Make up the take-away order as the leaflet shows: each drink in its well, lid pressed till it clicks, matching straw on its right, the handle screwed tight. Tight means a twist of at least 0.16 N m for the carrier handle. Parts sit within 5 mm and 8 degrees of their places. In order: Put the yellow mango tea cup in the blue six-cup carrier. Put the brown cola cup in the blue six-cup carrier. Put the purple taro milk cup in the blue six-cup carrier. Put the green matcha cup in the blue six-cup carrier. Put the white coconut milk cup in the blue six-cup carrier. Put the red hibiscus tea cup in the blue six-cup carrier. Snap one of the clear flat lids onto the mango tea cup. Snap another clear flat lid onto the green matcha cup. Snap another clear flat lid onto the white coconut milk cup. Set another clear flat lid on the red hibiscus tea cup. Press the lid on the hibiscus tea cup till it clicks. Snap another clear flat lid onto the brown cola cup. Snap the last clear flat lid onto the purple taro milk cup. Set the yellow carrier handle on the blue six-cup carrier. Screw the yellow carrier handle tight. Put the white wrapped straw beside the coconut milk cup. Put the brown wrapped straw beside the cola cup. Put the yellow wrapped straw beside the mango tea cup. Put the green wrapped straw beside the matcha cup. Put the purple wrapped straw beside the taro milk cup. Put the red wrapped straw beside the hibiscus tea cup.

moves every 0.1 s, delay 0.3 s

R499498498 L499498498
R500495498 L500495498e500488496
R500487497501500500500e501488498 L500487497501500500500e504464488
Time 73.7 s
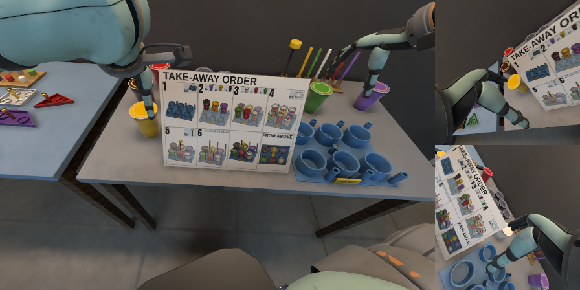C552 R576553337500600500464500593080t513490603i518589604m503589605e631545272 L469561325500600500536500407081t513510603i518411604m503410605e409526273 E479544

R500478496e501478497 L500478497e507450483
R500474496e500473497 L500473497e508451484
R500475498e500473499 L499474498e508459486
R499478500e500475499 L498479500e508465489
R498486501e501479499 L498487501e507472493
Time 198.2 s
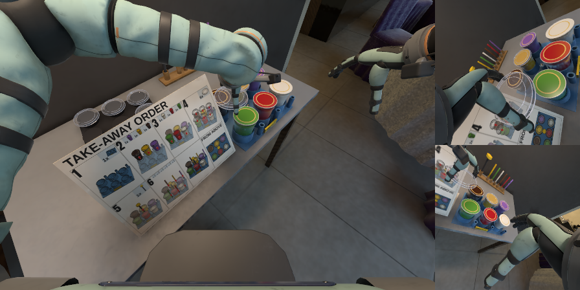C556 R574567328500600500475500597080t509476596i519602598m503601603e632533254 L514594351499600499520500402081t519518600i519408601m504398598e448530310 E500552

L518521510501498499500
L511513506501498499500
L504507503
hold
hold
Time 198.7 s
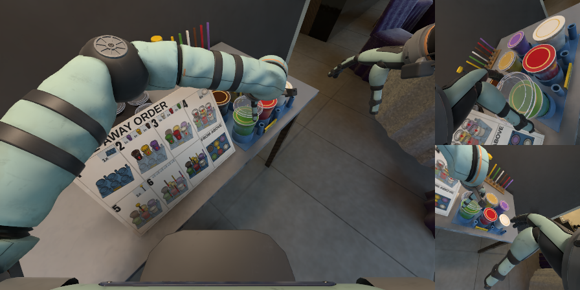C556 R574567328500600500475500597080t509476596i519602598m503601603e632533254 L527608358499600499526499403081t519518600i519408601m504398598e465543309 E500552

hold
L499498499
hold
L498498499
hold
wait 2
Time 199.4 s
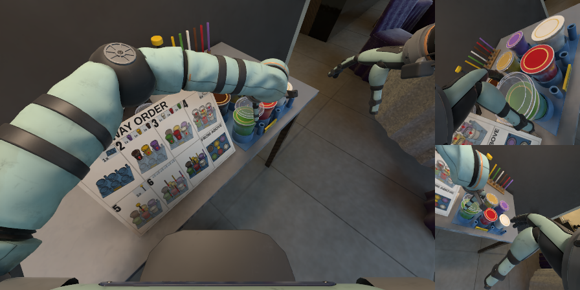C556 R574567328500600500475500597080t509476596i519602598m503601603e632533254 L527609358500600500526500403081t519518600i519408601m504398598e465544309 E500552

hold
hold
L499498499
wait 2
L497506500
L495513501501500500500
L495517500
L497517499
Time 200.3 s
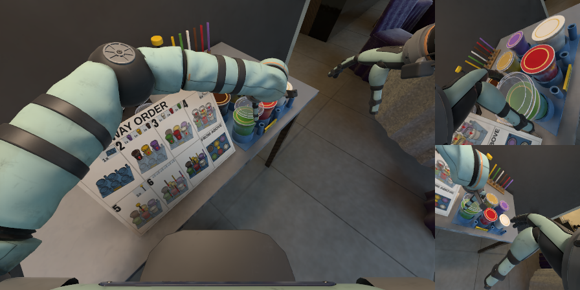C556 R574567328500600500475500597080t509476596i519602598m503601603e632533254 L527610358500600500526500403081t519518600i519408601m504398598e465545309 E500552

L499513499
L499509498
L499505498
L499503499
L499503499
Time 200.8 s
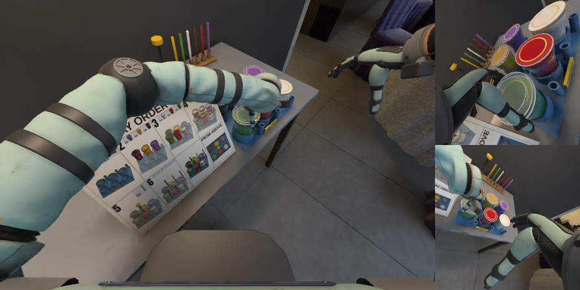C556 R574567328500600500475500597080t509476596i519602598m503601603e632533254 L526618359499600500526500403081t519518600i519408601m504398598e465549309 E500552

L498503499
hold
L499501499
hold
hold
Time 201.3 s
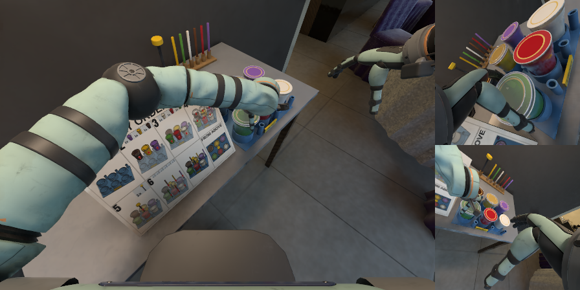C556 R574567328500600500475500597080t509476596i519602598m503601603e632533255 L526620359500600500526501403081t519518600i519408601m504398598e466551309 E500552

L499499499t500496502i500504501
L499497498t500499501i500501501
L499496498t500501500i500499500
L499496498t500501499i500499499m500498499
L499496498t499502499i500499499m500497498
L499495497t501502498i500498498m500496497
L499492498t499503497i500495497m500496497
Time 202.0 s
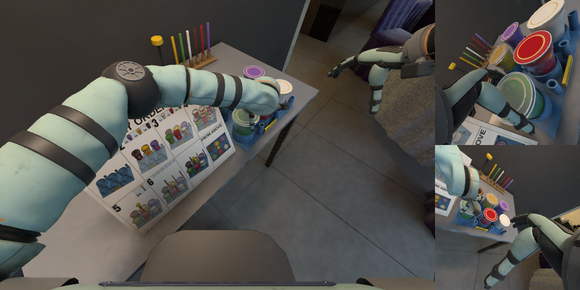C556 R574567328500600500475500597080t509476596i519602598m503601603e632533254 L526619358499600500526500403081t518520600i519406600m504398598e465551309 E500552

L499488498t499503497m500499499
L499482498t499503497i500496498m500501501
L499478499t497503497i499497499m500503502
L499485499t497501498
L499494499t497500500i499498499
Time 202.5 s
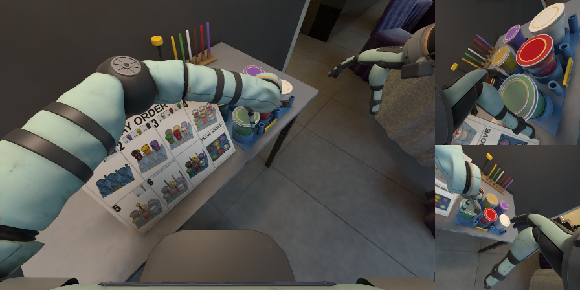C556 R574567328500600500475500597080t509476596i519602598m503601603e632533254 L526615358500600500526500403081t517523597i519402597m504394595e465549309 E500552

Li500498499
Lt498500500
L499497499t499500500i500500501m500502501
L499492499i499500500
L499486498t500496502i500503501m500503501
L499486498t500499501i500501501m500501500e500490499
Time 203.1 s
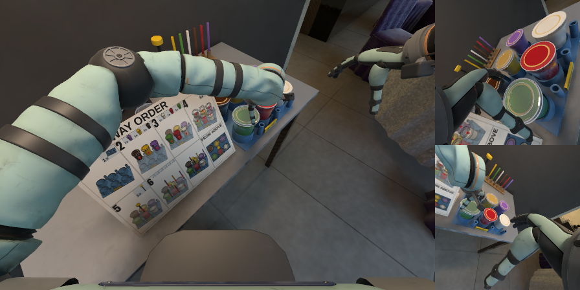C556 R574567328500600500475500597080t509476596i519602598m503601603e632533254 L526611358499600500526501403081t514524595i518398596m504396597e464546309 E500552

L498490499t500496502i500504502m500502501
L499493499t499500500i500499500m500499500
L499497499
Lt500501499m500499500
hold
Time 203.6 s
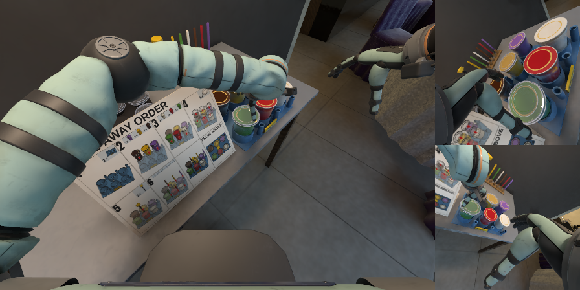C556 R574567328500600500475500597080t509476596i519602598m503601603e632533254 L526606358499600501526501403081t513522596i518400597m504399598e464542309 E500552

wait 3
L498499498t500501500
hold
hold
L499498499
hold
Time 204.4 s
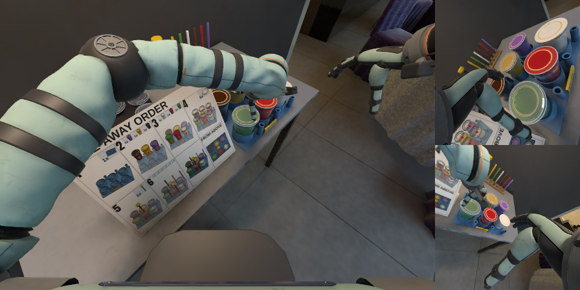C556 R574567328500600500475500597080t509476596i519602598m503601603e632533254 L526606358499600500526501403081t513522596i518399597m504398598e464542309 E500552

B504499500
B515495500
R499499501 B526491500
L501502505499500500500 B529489500
B522492500
B510497500
hold
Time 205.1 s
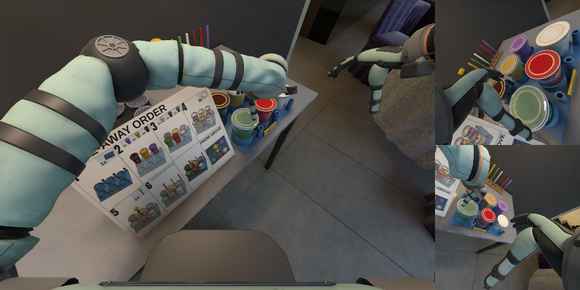C556 R574566329500600500475500597080t509476596i519602598m503601603e634534258 L526605359500600501526501403081t513523596i518399597m504398598e465542313 E500552

hold
hold
hold
hold
hold
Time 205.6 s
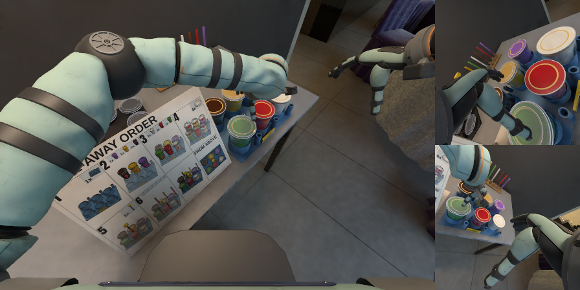C556 R573566327500600501475499597080t509476596i519602598m503601603e633533255 L525604358500600501526501403081t513523596i518399597m504398598e464541310 E500552

hold
hold
hold
L487495504
L475492513500502500500
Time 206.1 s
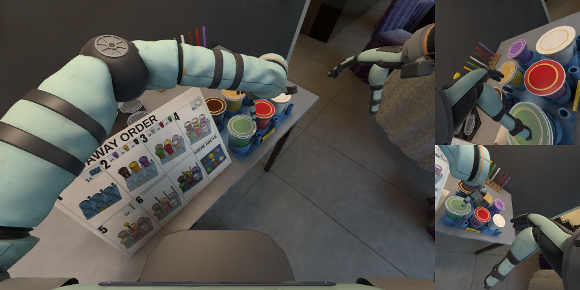C557 R573567328500600500475500597080t509476596i519602598m503601603e632533253 L525606358499600500526500403081t513523596i518399597m504398598e463541308 E500552

L464490519500503500500
L456487522500503500500
L453485522500503500500
L453484522500502500500
L453484522500502500500
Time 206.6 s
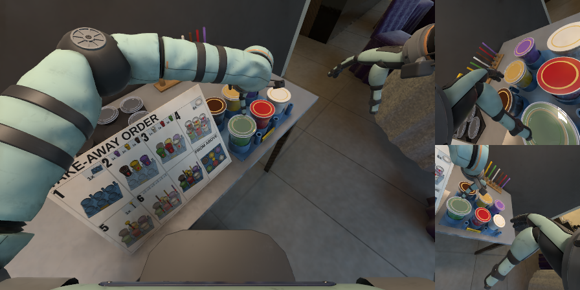C556 R574567328500600500475500597080t509476596i519602598m503601603e632533254 L516603363499600501523501403081t513523596i518399597m504398598e454540311 E500552

L453485523500503500500
L453486524500503500500
L452486523500503500500
L451486522500503500500e475497494
L450487520501503500500
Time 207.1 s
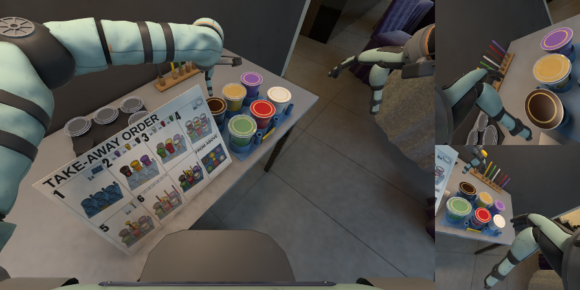C556 R574567328500600500475500597080t509476596i519602598m503601603e633533254 L488595378500600500518500402081t513523596i518399597m504398598e430538311 E500552

L450489517501502500500
L448493514500502500500
L447497511500503500500
L446501507500503500500
L446505502500503500500
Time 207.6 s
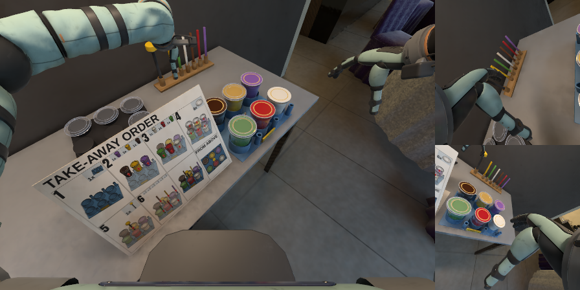C556 R574567328500600500475500597080t509476596i519602598m503601603e633533254 L464589388500600501513501401081t513523596i518399597m504398598e419537307 E500552

L446508497501503500500
L447511493501503500500
L449514489500502500500e474508483
L451518485500502500500e475506482
L453521483500503500500
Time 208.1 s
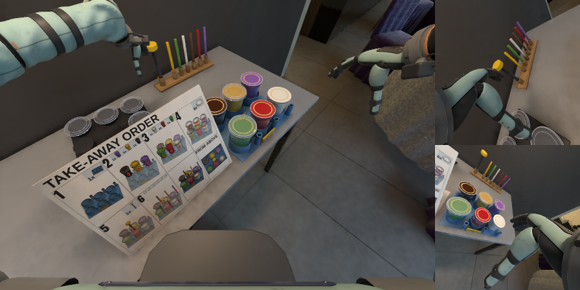C556 R574567328500600500475500597080t509476596i519602598m503601603e633533254 L432592391500600501506501400081t513523596i518399597m504398598e401542299 E500552

L454521481500503500500
R500499499 L455522479500503500500
L456522479500503500500
L456522480500503500500
L456523479499503500500
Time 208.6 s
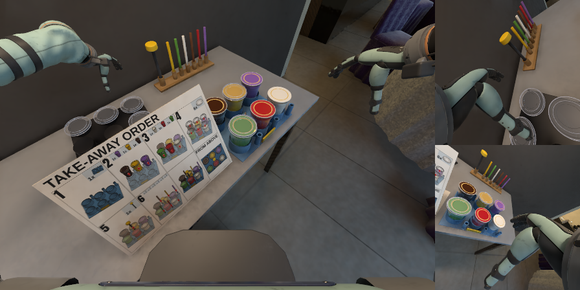C556 R574567328500600500475500597080t509476596i519602598m503601603e633533254 L406603383500600501501501400081t513523596i518399597m504398598e387547287 E500552

L456523479500503500500
L456522479500502500500
L456522480500502500500
L460520481500503500500
L465518483
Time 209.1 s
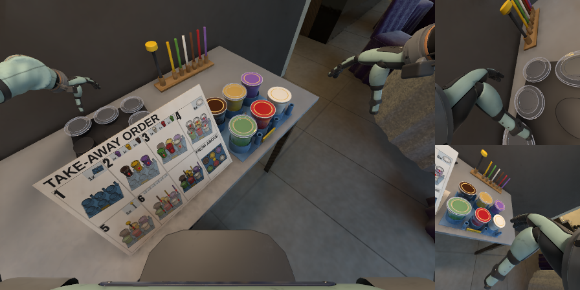C556 R574567328500600500475500597080t509476596i519602598m503601603e633533254 L382616372500600501495501400081t513523596i518399597m504398598e379554277 E500552

L474513487500502501500
L483508491
L492503495
hold
L501498499500500500500
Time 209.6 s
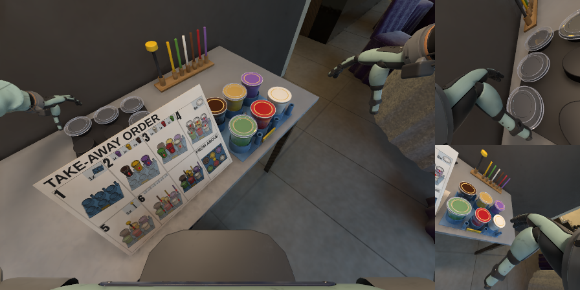C556 R574567328500600500475500597080t509476596i519602598m503601603e633533254 L364626364500600501491501400081t513523596i518399597m504398598e378560273 E500552

L501498499
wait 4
L502498500
hold
hold
L501498499
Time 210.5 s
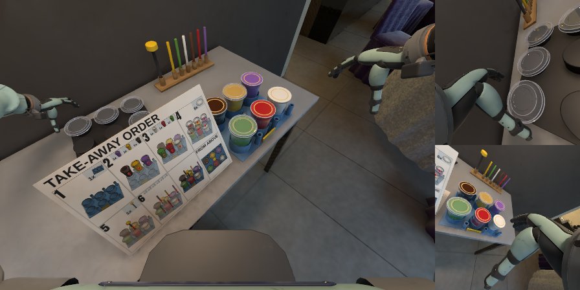C556 R574567328500600500475500597080t509476596i519602598m503601603e633533254 L362627363500600501491501400081t513523596i518399597m504398598e378562273 E500552

hold
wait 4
L500508499
L499518500
L499522500
L500522500
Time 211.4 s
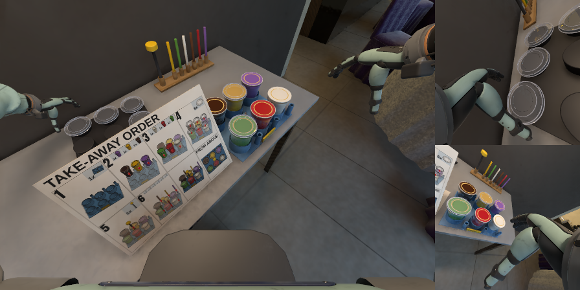C556 R574567328500600500475500597080t509476596i519602598m503601603e633533254 L362627363500600501491500400081t513523596i518399597m504398598e378562273 E500552

L501517499
L501511498
L501505498
L500500499
hold
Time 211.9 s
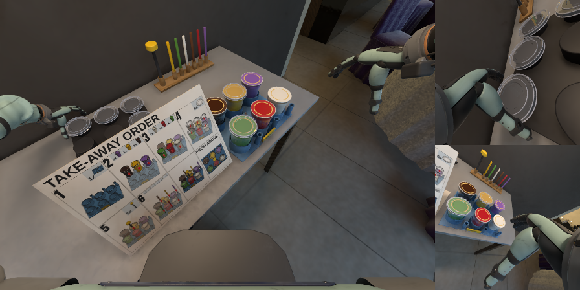C556 R574567328500600500475500597080t509476596i519602598m503601603e633533254 L362638364500600500491500400081t513523596i518399597m504398598e382570276 E500552

hold
Lt502500501i501503502
Lt502495504i501506503
Lt503491506i501508504
Lt502492504i500508503
Lt497491503i500508503
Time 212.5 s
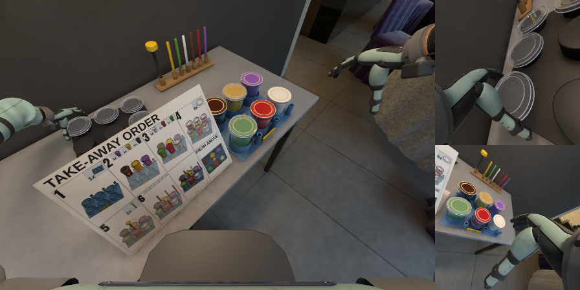C556 R574567328500600500475500597080t509476596i519602598m503601603e633533254 L362640364500600501491500400081t514523597i518400598m504398598e383571277 E500552

Lt493491503i500508503
Lt494492503i500508503
Lt499493503
Lt505493503i499508502
Lt507493503
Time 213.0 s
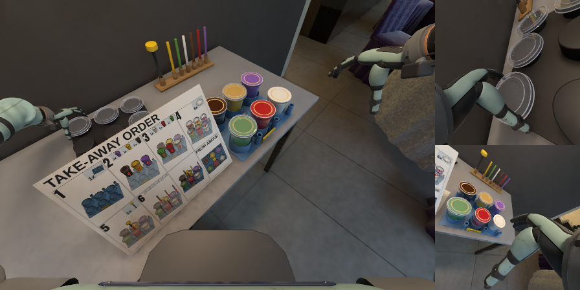C556 R574567328500600500475500597080t509476596i519602598m503601603e633533254 L362640364500600501491501400081t511516601i519406601m504398598e383571277 E500552

hold
hold
L501485499e495488499
L501471499
L500462498
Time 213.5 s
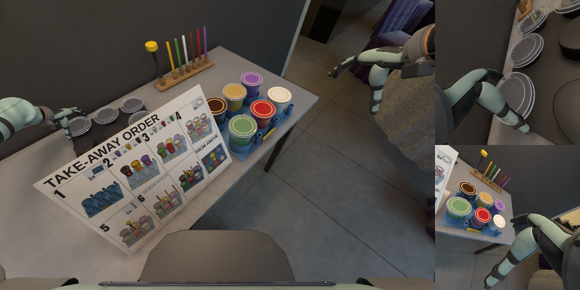C556 R574567328500600500475500597080t509476596i519602598m503601603e633533254 L362640364500600500491500400081t514517601i519408601m504398598e383571277 E500552

L500460498
L500467498
L500477499
L500487499
hold
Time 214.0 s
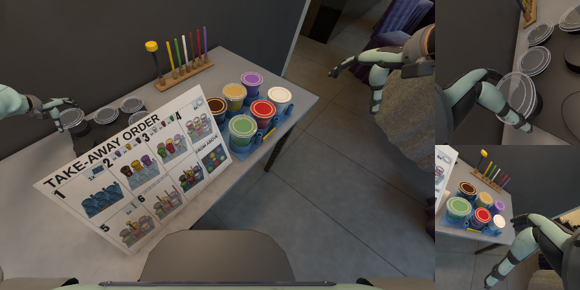C556 R574567328500600500475500597080t509476596i519602598m503601603e633533254 L362626364499600501491501400081t516517601i519408601m504398598e378561274 E500552

L501498499
hold
B501499500
B506494500
B516484500
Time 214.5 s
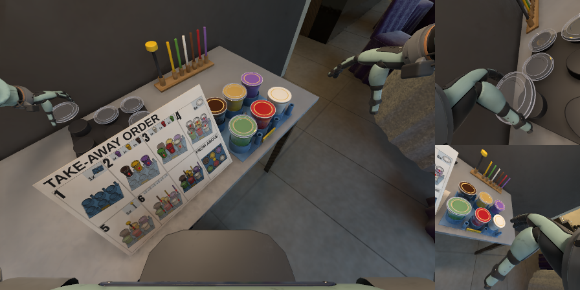C556 R574567328500600500475500597080t509476596i519602598m503601603e633533254 L362620364500600501491500400081t516517601i519408601m504398598e377557273 E500552

B527474500
B534467500
B539463501
B539462501
B535466500
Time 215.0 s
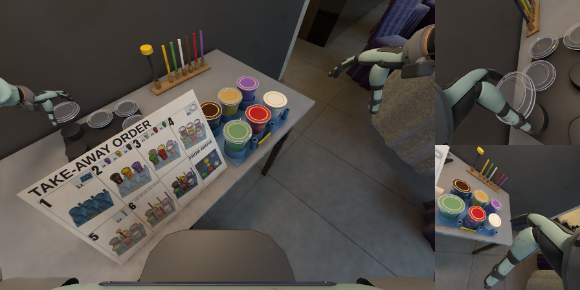C556 R575566329500600500475500597080t509476596i519602598m503601603e635533256 L363620365500600501490501400081t516517601i519408601m504398598e379557274 E500552

B528473500
B518482500
hold
hold
hold
